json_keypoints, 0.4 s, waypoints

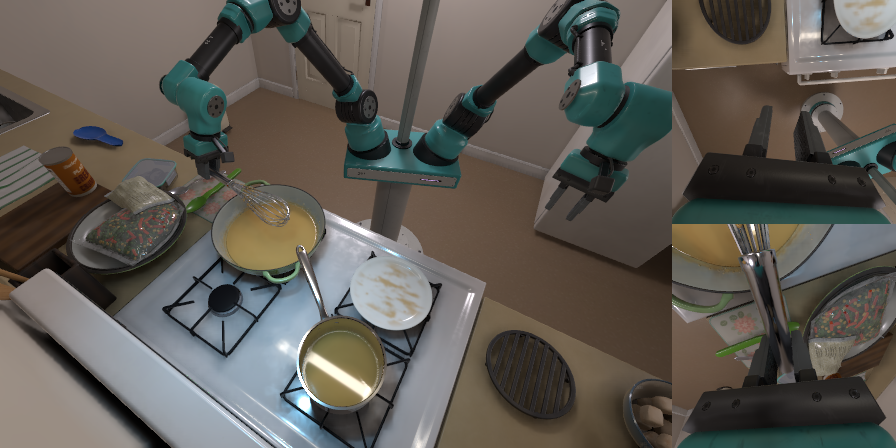R 565 -567 183, 18 -17 -97, 86 -44 24, 20. L 681 250 285, 21 -16 -96, -61 -79 0, 30. Camera 1163 -150 730, -64 -7 -76, -13 99 1
{"right": {"points": [543.8, -547.0, 299.7, 547.9, -557.9, 178.6, 582.7, -575.8, 188.0]}, "left": {"points": [656.5, 269.3, 401.1, 666.3, 230.0, 285.5, 696.5, 269.4, 285.3]}}

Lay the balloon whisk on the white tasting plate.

{"right": {"points": [551.1, -524.4, 316.1, 564.8, -537.1, 197.2, 582.3, -546.2, 201.9]}, "left": {"points": [656.6, 269.2, 401.0, 666.4, 229.9, 285.4, 696.7, 269.4, 285.2]}}
